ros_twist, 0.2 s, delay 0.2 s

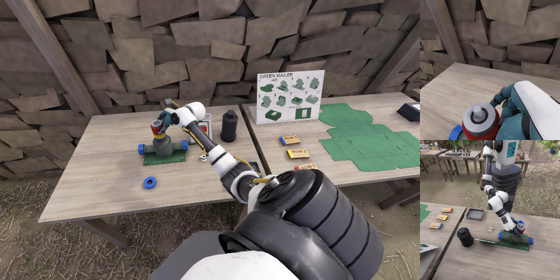R 624 -309 192, 33 62 -71, 89 -46 0, 46, tips 15 5 125, 15 89 126, 6 43 74, -9 40 66, -21 39 60. Head -45 47. Camera 51 -61 737, 47 -48 -74, -71 -70 0

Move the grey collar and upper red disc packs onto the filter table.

twist: {linear: {x: -0.001, y: 0.001, z: 0.001}, angular: {x: 0.00, y: 0.00, z: 0.00}}
gripper: {position: 0.041}
thumb: {thumb_x: 0.000, thumb_y: 0.010, thumb_z: 0.000}
index: {index_x: 0.000, index_y: -0.007, index_z: 0.000}
middle: {middle_x: 0.000, middle_y: 0.000, middle_z: 0.000}
ring: {ring_x: 0.000, ring_y: 0.000, ring_z: 0.000}
little: {little_x: 0.000, little_y: 0.000, little_z: 0.000}
head: {pan: 0.00, tilt: 0.00}
